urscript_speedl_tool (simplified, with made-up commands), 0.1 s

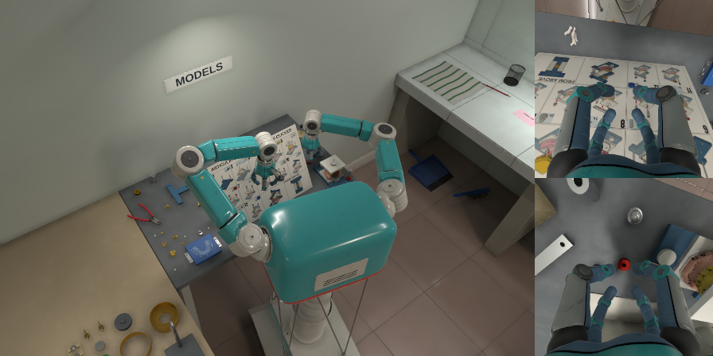R 210 1425 1332, 1 100 -1, 8 -1 -100, 36, tips 0 -24 123, 25 0 123, 0 25 123, -24 0 123. L 10 1296 1066, 0 100 0, -7 0 -100, 38, tips 0 26 123, 26 0 123, 0 -26 123, -26 0 123. Base. Camera 1474, 1 77 64, 100 -2 0

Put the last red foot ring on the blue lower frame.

right: speedl(in_tool([0.009, -0.015, 0.089, 0.00, 0.00, 0.00]), a=5)
right: rq_move(182)
right: set_thumb([0.000, 0.000, 0.000])
right: set_index([0.000, 0.000, 0.000])
right: set_middle([0.000, 0.000, 0.000])
right: set_ring([0.000, 0.000, 0.000])
left: speedl(in_tool([0.000, 0.000, 0.000, 0.00, 0.00, 0.00]), a=5)
left: rq_move(177)
left: set_thumb([0.000, 0.000, 0.000])
left: set_index([0.000, 0.000, 0.000])
left: set_middle([0.000, 0.000, 0.000])
left: set_ring([0.000, 0.000, 0.000])
set_base([0.000, 0.000, 0.00])
